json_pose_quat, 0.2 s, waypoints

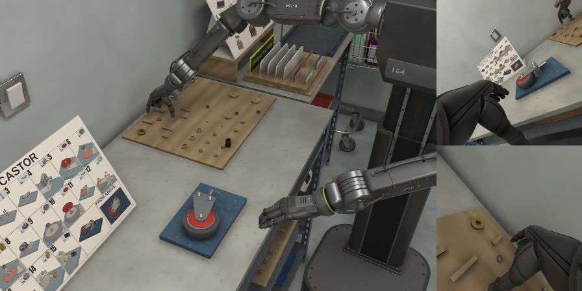R 266 -782 42, 0 0 -100, 26 -97 0, 57, tips 13 -8 104, 13 87 104, 5 37 63, -9 33 55, -18 32 50. L 588 -168 117, 12 -27 -96, -41 87 -29, 81, tips 13 10 103, 18 -89 104, 3 -90 105, -11 -90 102, -24 -88 86. Base. Camera 1316 101 938, -68 -41 -61, -52 85 0
{"right": {"position": [0.266, -0.782, 0.042], "rotation": [0.001, -0.992, -0.130, 0.000], "gripper": 0.057, "thumb": [0.013, -0.008, 0.104], "index": [0.013, 0.087, 0.104], "middle": [0.005, 0.037, 0.063], "ring": [-0.009, 0.033, 0.055], "little": [-0.018, 0.032, 0.050]}, "left": {"position": [0.588, -0.168, 0.117], "rotation": [0.031, -0.215, 0.965, -0.144], "gripper": 0.081, "thumb": [0.013, 0.010, 0.103], "index": [0.018, -0.089, 0.104], "middle": [0.003, -0.090, 0.105], "ring": [-0.011, -0.090, 0.102], "little": [-0.024, -0.088, 0.086]}, "base": [0.000, 0.000, 0.000]}

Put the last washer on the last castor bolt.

{"right": {"position": [0.266, -0.784, 0.038], "gripper": 0.039, "thumb": [0.013, 0.006, 0.095], "index": [0.013, 0.074, 0.097], "middle": [0.006, 0.036, 0.063]}}
